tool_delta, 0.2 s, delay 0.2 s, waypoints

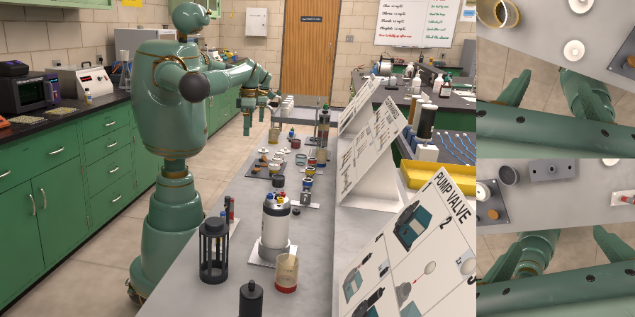R 47 368 1386, 0 100 0, -12 0 -99, 110. L 138 468 1990, -1 100 1, -11 0 -99, 74. Base. Camera 645, 1 33 94, 100 -3 0

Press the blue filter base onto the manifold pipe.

R500500500500500500500 L500501500499501501500 B540397455
